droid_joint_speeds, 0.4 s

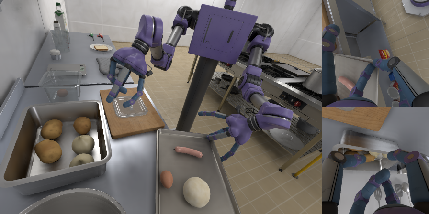R joints 47 7 80 29 -111 17, 821 -379 194, 57 -24 -79, 81 29 50, 57, tips 0 -45 179, 54 0 183, -1 31 189, 26 0 139. L joints 47 -5 53 86 -137 29, 684 50 20, -18 -58 -79, -83 52 -19, 0, tips 0 4 176, 116 0 177, 0 -16 177, -116 0 177. Camera 1248 -158 510, -81 -8 -58, -23 96 18

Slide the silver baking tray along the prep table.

[-0.04, -0.15, 0.01, -0.12, 0.26, -0.78, 0.71, 0.000, 0.000, 0.000, -0.006, 0.000, -0.003, 0.000, 0.000, 0.000, 0.000, 0.000, -0.009, 0.00, 0.00, 0.00, 0.00, 0.00, 0.00, 1.00, 0.000, 0.000, 0.000, 0.000, 0.000, 0.000, 0.000, 0.000, 0.000, 0.000, 0.000, 0.000]
